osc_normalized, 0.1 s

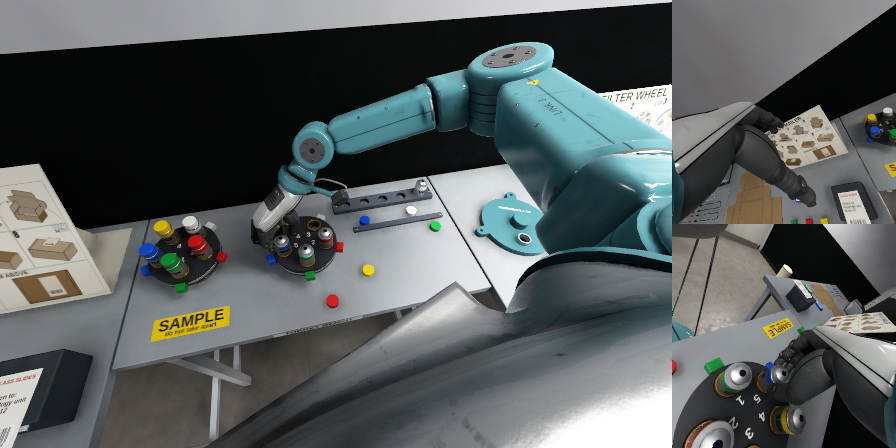R 422 -94 119, 0 -1 -100, 3 100 -1, 24, tips 14 26 124, 24 65 126, 6 65 125. L 446 351 529, 0 0 -100, -100 0 0, 96, tips 15 12 123, 21 -106 124, 4 -106 125. Base. Head -31 54. Camera 105 -38 589, 51 -31 -81, -52 -85 0

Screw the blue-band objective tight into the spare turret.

[-0.006, -0.001, 0.005, 0.001, -0.001, -0.183, 0.80, 0.000, 0.000, 0.000, 0.000, 0.000, 0.000, 0.000, 0.000, 0.000, 0.000, 0.000, 0.000, 0.000, 0.000, 0.000, -1.00, 0.000, 0.000, 0.000, 0.000, 0.000, 0.000, 0.000, 0.000, 0.000, 0.000, 0.000, 0.000, 0.000, 0.000]
